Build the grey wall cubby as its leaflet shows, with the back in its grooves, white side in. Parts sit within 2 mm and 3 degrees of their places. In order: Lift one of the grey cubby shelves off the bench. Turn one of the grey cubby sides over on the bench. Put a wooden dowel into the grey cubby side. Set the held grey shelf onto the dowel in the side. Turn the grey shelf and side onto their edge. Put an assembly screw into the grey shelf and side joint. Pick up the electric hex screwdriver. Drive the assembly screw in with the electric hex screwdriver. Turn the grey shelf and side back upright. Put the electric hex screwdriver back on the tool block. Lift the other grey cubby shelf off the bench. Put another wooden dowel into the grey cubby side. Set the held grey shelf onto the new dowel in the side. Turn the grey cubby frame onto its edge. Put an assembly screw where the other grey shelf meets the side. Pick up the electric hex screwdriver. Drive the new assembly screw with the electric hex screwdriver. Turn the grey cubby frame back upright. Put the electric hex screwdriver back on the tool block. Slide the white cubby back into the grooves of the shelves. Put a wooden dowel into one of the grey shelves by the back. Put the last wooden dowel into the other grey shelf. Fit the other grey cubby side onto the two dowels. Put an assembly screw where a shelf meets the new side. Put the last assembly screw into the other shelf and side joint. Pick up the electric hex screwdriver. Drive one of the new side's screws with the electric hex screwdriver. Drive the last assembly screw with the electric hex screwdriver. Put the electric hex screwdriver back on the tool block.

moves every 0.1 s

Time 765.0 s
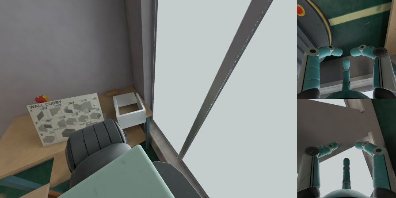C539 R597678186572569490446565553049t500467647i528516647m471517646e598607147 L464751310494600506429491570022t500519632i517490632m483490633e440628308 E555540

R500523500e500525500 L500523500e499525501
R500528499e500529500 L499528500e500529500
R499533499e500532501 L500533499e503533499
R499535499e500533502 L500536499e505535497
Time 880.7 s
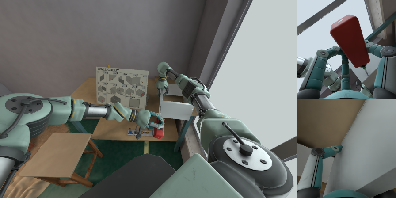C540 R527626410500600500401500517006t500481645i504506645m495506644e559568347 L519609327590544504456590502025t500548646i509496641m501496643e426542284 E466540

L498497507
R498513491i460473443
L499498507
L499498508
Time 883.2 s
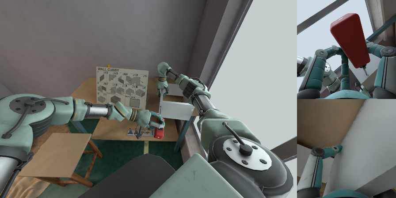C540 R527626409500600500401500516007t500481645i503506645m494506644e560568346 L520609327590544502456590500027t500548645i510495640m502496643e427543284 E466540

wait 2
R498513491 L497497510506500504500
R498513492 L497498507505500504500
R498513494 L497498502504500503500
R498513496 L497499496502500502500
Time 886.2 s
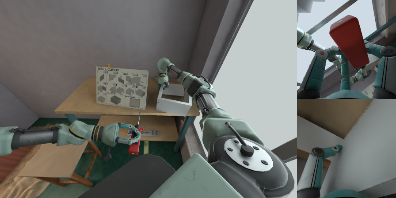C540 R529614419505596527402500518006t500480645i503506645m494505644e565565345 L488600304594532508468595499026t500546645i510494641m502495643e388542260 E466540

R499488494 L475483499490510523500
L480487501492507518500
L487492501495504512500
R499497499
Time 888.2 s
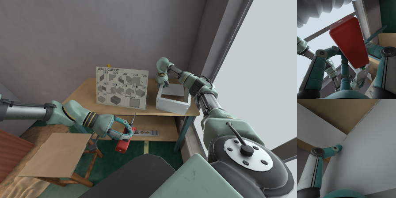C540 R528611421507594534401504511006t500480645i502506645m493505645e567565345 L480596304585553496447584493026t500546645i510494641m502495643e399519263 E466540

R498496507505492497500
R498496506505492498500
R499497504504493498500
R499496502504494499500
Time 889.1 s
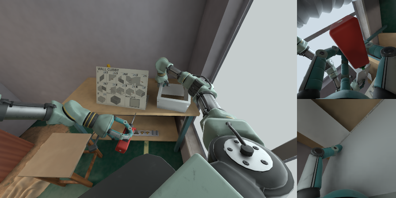C540 R528611424508592538400507503006t500480645i501506645m493504645e566565345 L481596304585553496447584493026t500546645i510494641m502495643e399519263 E466540

R498492493506498499500
R497487487512498498500
R496482482517498497500
R495478478521499496500
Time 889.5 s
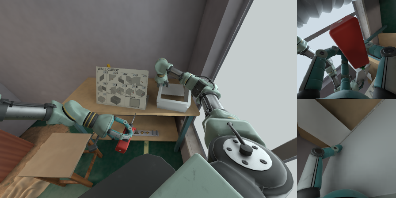C540 R527608421510588547401510504006t500480645i501506645m493504645e570566344 L481596304585553496447584493026t500546645i510494641m502495643e399519263 E466540

R495476476524499495500
R495477476526499495500
R496478477527498494500e522502491
R496480478527498494500
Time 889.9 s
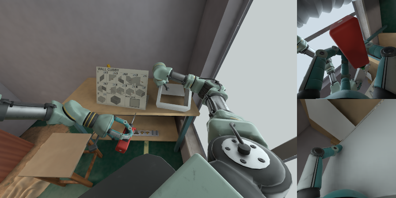C540 R526600415515574566401514506006t500480645i501506645m493504645e577566342 L481596305585553496447584493026t500546645i510494641m502495643e399519263 E466540

R496482480527498494500
R497485481526498494500
R497488483525499494500
R498491487521499495500
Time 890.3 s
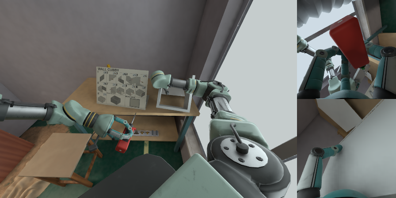C540 R525595410518555582402518509006t500480645i501506645m493504645e581567340 L481596305585553496447584493026t500546645i510494641m502495643e399519263 E466540

R498494491517499496500
hold
hold
hold
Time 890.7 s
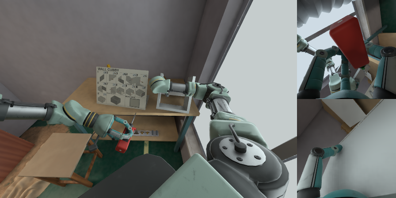C540 R524594409518546587402518511006t500480645i501506645m493504645e581569339 L481596305585553496447584493026t500546645i510494641m502495643e399519263 E466540

R501500499
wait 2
R501500499504500499500
R501500499506500498500
R501499498509500497500
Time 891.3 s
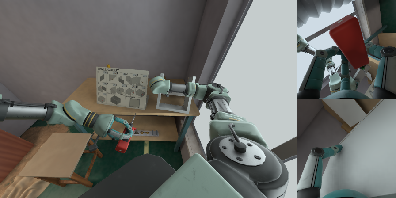C540 R524594409519545587402518511006t500480645i501506645m493504645e581570339 L481596305585553496447584493026t500546645i510494641m502495643e399519263 E466540

R500499497512500496500
R500499495515500496500
R500500495517500496500
R500501494517500496500
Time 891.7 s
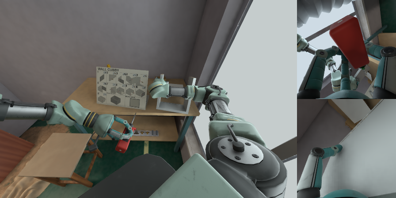C540 R524593408520535591403519514007t500480645i501506645m492504645e581572339 L481596305585553496447584493026t500546645i510494641m502495643e399519263 E466540

R500502494517500495500
R500503494517500495500
R500504494516500495500
R500504495516499496500
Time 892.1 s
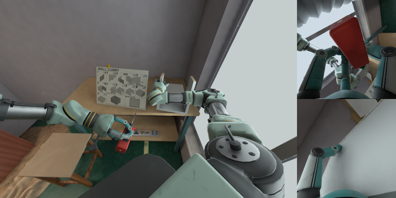C540 R524593406522516596404521519007t500480645i501506645m492504645e580577338 L481596305585553496447584493026t500546645i510494641m502495643e399519263 E466540

R500505495516499496500
R500506495515499495500
R500506496515499495500
R500504496512499496500
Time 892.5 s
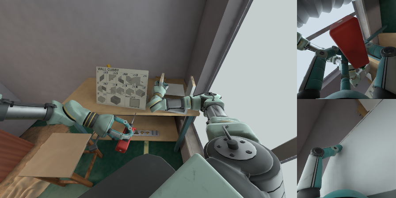C540 R524594405522499597405521522007t500480645i501506645m492504645e579581336 L481596305585553496447584493026t500546645i510494641m502495643e399519263 E466540

R500503497509499497500
hold
hold
R500500498
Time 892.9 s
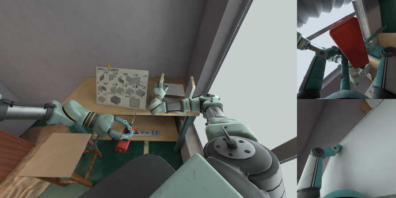C540 R524595405522493597405521523007t500480645i501506645m493504645e579582336 L481596305585553496447584493026t500546645i510494641m502495643e399519263 E466540

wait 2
R500500498502500499500t500523487i475483476m527484477
Rt500501500i499500500m501500500
Rt500498500i501501500m499500500
Rt500497500i503501500m499501500
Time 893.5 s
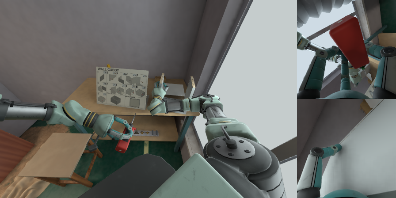C540 R524595405522493597405521523012t500477646i503508646m490505646e579583336 L481596305585553496447584493026t500546645i510494641m502495643e399519263 E466540

Rt500497499i503500499m498501499
Rt500492500i511504500m491506500
Rt500484500i526511500m483510500
Rt500487501i530512500
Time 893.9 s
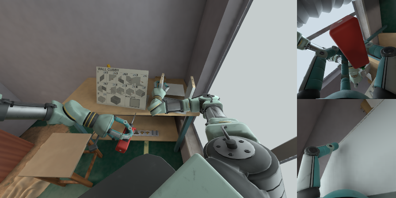C540 R524595405522492597405521524036t500466646i517514646m480512646e579583336 L481596305585553496447584493026t500546645i510494641m502495643e399519263 E466540

Rt500494501i521507501m489507501
Rt500502501i507501501
Rt500505501i499498501m497502501
Rt500504500
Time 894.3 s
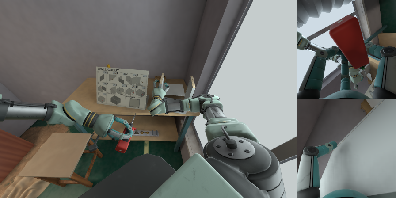C540 R524595405522492597405522524051t500466647i530517647m472516647e579583336 L481596305585553496447584493026t500546645i510494641m502495643e399519263 E466540

Ri498499500m499500500
hold
R500499498500500502500
R500499497500500504500
R500499496500500507500
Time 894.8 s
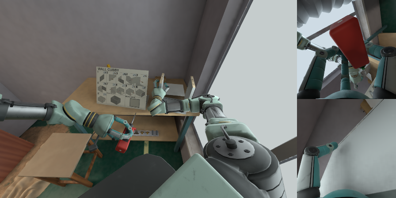C540 R524595404523492597405520524050t500467647i529517647m472516647e579583336 L481596305585553496447584493026t500546645i510494641m502495643e399519263 E466540

R499498494500499508500e498499501
R499498493499499510500
R498497493499500510500
R499497493499500510500
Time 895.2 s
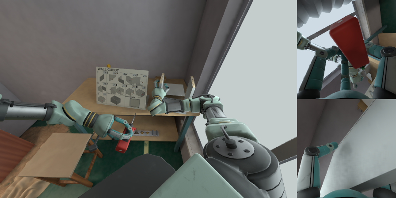C540 R524595403523495597403512523050t500467647i529517647m472516647e579583336 L480596305585553496447584493026t500546645i510494641m502495643e399519263 E466540

R499498493499500510500
R499498494500500509500
R499498495500500507500
R499498496500500505500
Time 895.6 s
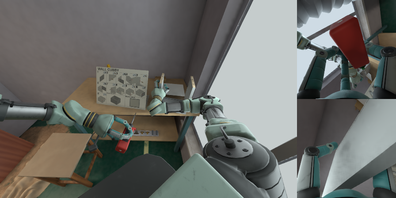C540 R524596402523498597403502523050t500467647i529517647m472516647e579584335 L480596305585553496447584493026t500546645i510494641m502495643e399519263 E466540

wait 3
R500498498
hold
R500498497
R500497497
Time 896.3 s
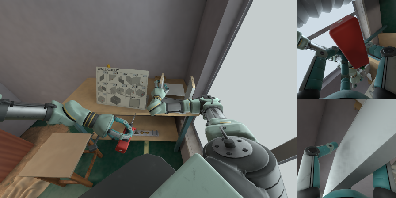C540 R524596401523498597403500523050t500467647i529517647m472516647e579585335 L481596305585553496447584493026t500546645i510494641m502495643e399519263 E466540

hold
hold
hold
R498498491 L496496495501498498500
R496498482 L491493491501495495500
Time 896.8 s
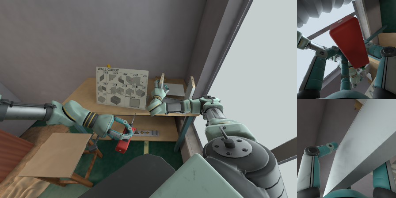C540 R524595400523498597403500523050t500467647i529517647m472516647e579585335 L480596304585552496447585493026t500546645i510494641m502495643e398519263 E466540

R492499467 L482487484502490491500
R488499453 L474482477503486486500
R486501444499500500500 L466477473503482483500
R485505439497499500500 L462473470502481480500
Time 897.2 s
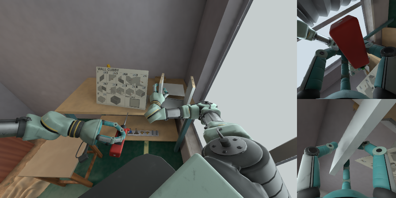C540 R521596390523499597403500523050t500467647i529517647m472516647e577592332 L474592300590543508458590490026t500546645i510494641m502495643e385524251 E466540

R487516442491497501500e490547474 L458470470500481479500
R490528448485494502500e495545469 L457468471499482478500
R493541456479492503500e501537470 L455467473497483478500
R495550462476491503500e506527474 L454466474496483478500
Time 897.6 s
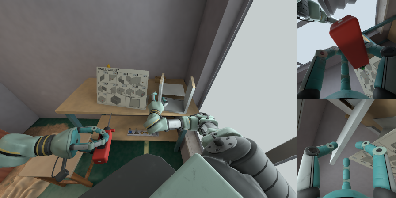C540 R517605372516515598401501516050t500467647i529517647m472516647e576605324 L460581292594520528485597482026t500546645i510494641m502495643e370533229 E466540

R495557467473492503500e508519479 L453464475494485478500
R496561471473493503500e508513483 L452463476493486478500e484518427
R495565472472495502500e505512485 L450461477492487478500e489517430
R494567471473497502500e502512486 L449461478492488478500e493519431
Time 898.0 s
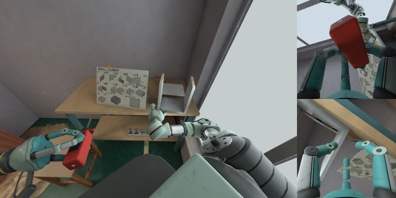C540 R515624364509541591400502509050t500467647i529517647m472516647e579611318 L445570285591501542510596475026t500546645i510494641m502495643e364538206 E466540

R492567468474498501500e497515486 L448461478491490478500e498516435
R490567464475499501500e494517485 L448460478490491478500
R490565461476499500500 L448460478489493479500e504510443
R490560460477499500500e491518484 L449460478489493479500e507510448
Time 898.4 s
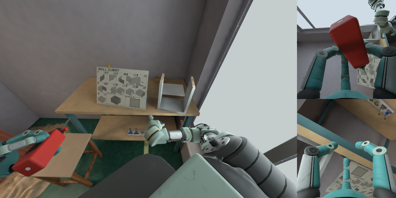C540 R512646353507563577400503507050t500467647i529517647m472516647e578616313 L429558279585486551534588467026t500546645i510494641m502495643e364542187 E466540

R492549465481499499500e492515487 L449461478490494479500
R495537472485499499500 L450463478490495479500
R497522482 L450463478490496480500
L450463478490497480500
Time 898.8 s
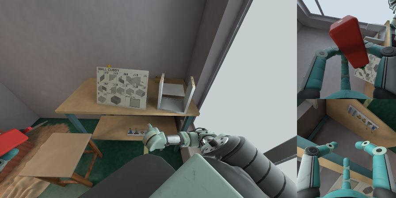C540 R510657345507574567400505505050t500467647i529517647m472516647e576619310 L413547273578475557553575460026t500546645i510494641m501495643e366545172 E466540

R500503496498500500500 L451463478490497481500
L451463479490497481500
L453464480490497482500
L456466482490498483500
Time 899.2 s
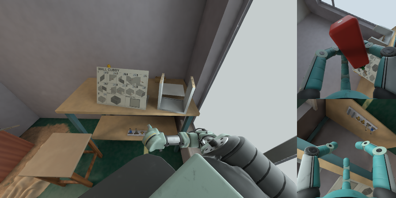C540 R510658344507575566400505505050t500467647i529517647m472516647e576620309 L398536267570467563568558455026t500546645i510494641m501495643e370546163 E466540

L464472486492498486500
L474478490494499489500
L485486494m536527445
hold
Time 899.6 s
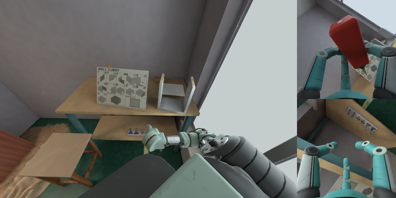C540 R510658344508575566400505505050t500467647i529517647m472516647e576620310 L389530264566463566574547452026t500546645i510494641m501495644e371547159 E466540

hold
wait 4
R502500500 L503498500
R502500501 L504498501
hold
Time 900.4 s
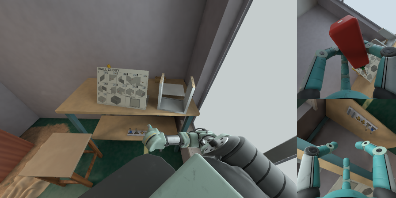C540 R510658344508575566400505505050t500467647i529517647m472516647e576620310 L389530264566463566574547452026t500546645i510494641m501495644e372548158 E466540

hold
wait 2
B500500499
B502502494
B505504487
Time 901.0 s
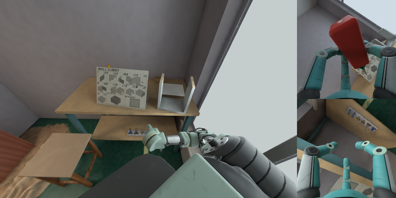C540 R510658345507575566400505505050t500467647i529517647m472516647e576620310 L389530265566463566574547452026t500546645i510494641m501495643e371547159 E466540

B509507479
B512509472
B515512464
B518513456
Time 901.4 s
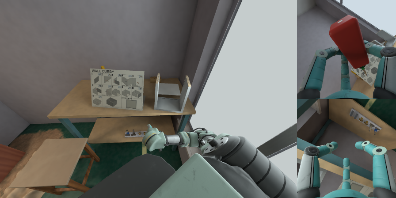C540 R510658345507575566400505505050t500467647i529517647m472516647e575620310 L389530265566463566574547452026t500546645i510494641m501495643e371547159 E466540

B521515449
B524517443
L503497500499500500500 B527519437
L502498500 B529521432
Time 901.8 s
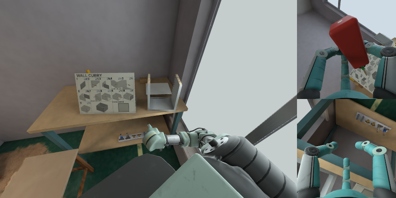C540 R510658345507575566400505505050t500467647i529517647m472516647e576620309 L389530265566463566574547452026t500546645i510494641m501495644e368547163 E466540

B531522427
B533523422
B535524417
B537525414
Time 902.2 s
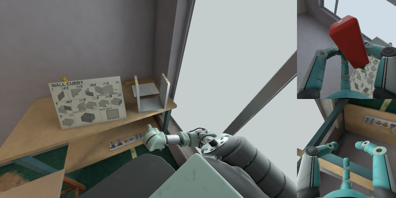C540 R510658345507575566400505505050t500467647i529517647m472516647e576620310 L389530265566464566574546452026t500546645i510494641m501495644e371547159 E466540

B538526412
B539526410
B539527408
B540527407
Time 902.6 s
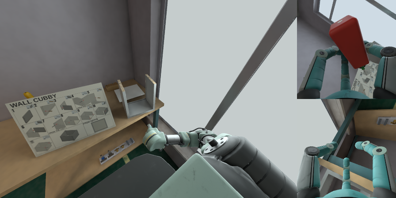C540 R510658345508575566400505505050t500467647i529517647m472516647e576619310 L389530265566464566574546452026t500546645i510494641m501495644e372547159 E466540

B540527407
B539526408
B539526409
B538526411
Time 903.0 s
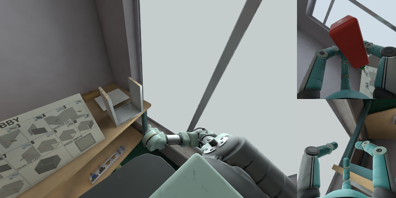C540 R511658345508575566400505505050t500467647i529517647m472516647e576619310 L389530265566464566574546452026t500546645i510494641m501495644e372547159 E466540

B537525413
B535524417
B534523421
B532523425
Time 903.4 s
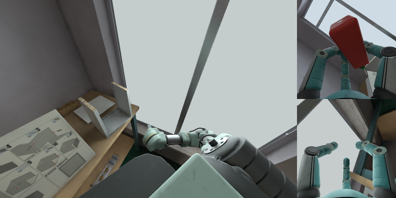C540 R511658345507575566400505505050t500467647i529517647m472516647e576619310 L389530265566464566574546452026t500546645i510494641m501495644e372547159 E466540

B529521430
B527519436
B524517442
B522516448
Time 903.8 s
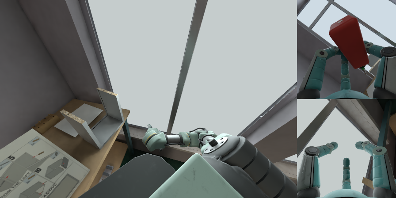C540 R511658344507575566400505505050t500467647i529517647m472516647e577619310 L389530265566464566574546452026t500546645i510494641m501495644e372548158 E466540

B519514454
B516512462
B512510469
B509507477
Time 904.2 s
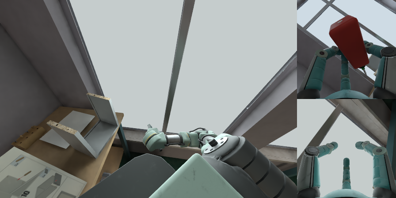C540 R511658344508575566400505505050t500467647i529517647m472516647e577619309 L389530264566464566574546452026t500546645i510494641m501495644e372547158 E466540

B506505485
R502499500 B503502493
hold
hold
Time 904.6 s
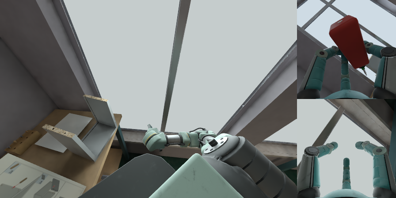C540 R511658344508575566400505505050t500467647i529517647m472516647e576619310 L389530264566464566574546452026t500546645i510494641m501495644e372548158 E466540

hold
hold
hold
E504500
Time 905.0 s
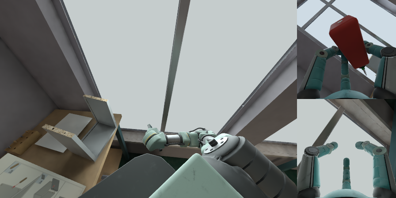C540 R510658345508575566400505505050t500467647i529517647m472516647e576619310 L389530265566464566574546452026t500546645i510494641m501495644e372548158 E466540

E519499
E546498
E578496
E610495
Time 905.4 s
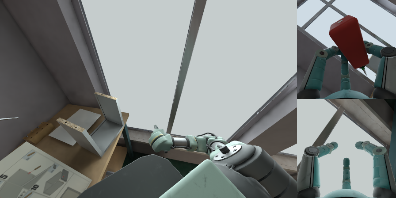C540 R526658342516575564402505519050t500467647i529517647m472516647e587620299 L395530279574464557567546442026t500546645i510494641m501495644e364548176 E473540

E638493
Li466521461m535527445 E658492
Lm534527445 E671492
Li467521461 E674492
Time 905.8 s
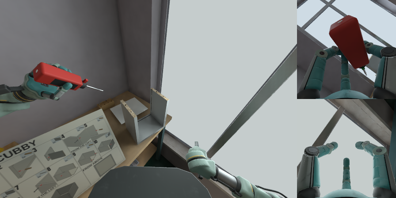C538 R587659308549575544429505570050t500467647i529517647m472516647e614620238 L443531328593464506524546415026t500546645i510494641m501495643e360548260 E507538

Li468521461m533527445 E668492
Lm532527445 E652493
Li469521461m531527446 E629494
Li470521462 E599495
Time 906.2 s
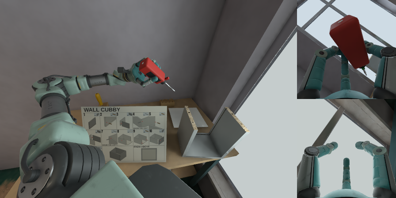C536 R620660238566575506486505599050t500467647i529517647m472516647e599621167 L518532341578464449467546418026t500546645i510494640m502495643e410549337 E544536

Lm530527447 E564497
Li471520463m529527448
Li472520463m528527448
Lm528527449
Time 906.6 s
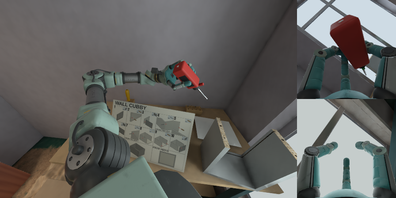C536 R621660212566575491507505600050t500467647i529517647m472516647e585621147 L543532335565464433451546426026t500546645i510494639m502495642e437549354 E556536

Li472520464
Li472520465m528527451
hold
Li470520466m529527451
L495500501500499501500i469520466m530527451
L490503507499498503500i468521466m531527451
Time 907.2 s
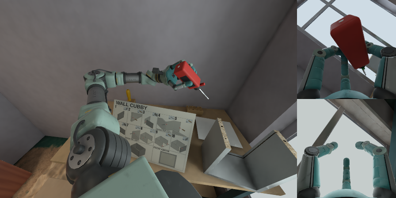C536 R621660211566575491508505600050t500467647i529517647m472516647e584621147 L543532335565464433450546427027t500546645i511494638m502495641e438550355 E557536

L478509516497496506500i467521466m532527451
L466515527496493509500m533527450
L456521535495491511500i466521465
L450525539495490513500i465522465m534527449
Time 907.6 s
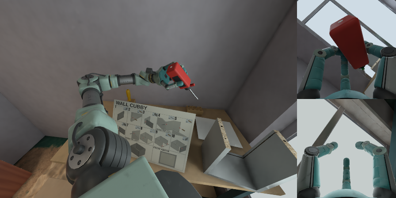C536 R620660211566575491508505600050t500467647i529517647m472516647e584621147 L536536342571466438451540423027t500545645i511493639m502494642e429554350 E557536

L447528541495489514500
L446530541494488515500i465522464e462521470
L444531541494487515500m535528448e464519469
L443532540494487515500i465522463e467516469
